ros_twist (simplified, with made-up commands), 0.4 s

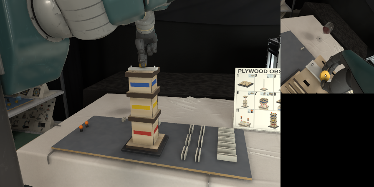R 476 -127 358, -1 1 -100, 96 28 -1, 19, tips 13 30 124, 24 64 125, 6 63 125, -10 42 56, -22 41 51. Base. Camera -336 -407 498, 90 33 -29, 33 -94 -5

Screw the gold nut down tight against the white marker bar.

twist: {linear: {x: 0.002, y: 0.001, z: 0.001}, angular: {x: -0.01, y: 0.01, z: -1.87}}
gripper: {position: 0.004}
thumb: {thumb_x: 0.000, thumb_y: 0.000, thumb_z: 0.000}
index: {index_x: 0.000, index_y: 0.000, index_z: 0.000}
middle: {middle_x: 0.000, middle_y: 0.000, middle_z: 0.000}
ring: {ring_x: 0.000, ring_y: 0.000, ring_z: 0.000}
little: {little_x: 0.000, little_y: 0.000, little_z: 0.000}
cmd_vel: {linear: {x: 0.000, y: 0.000}, angular: {z: 0.000}}
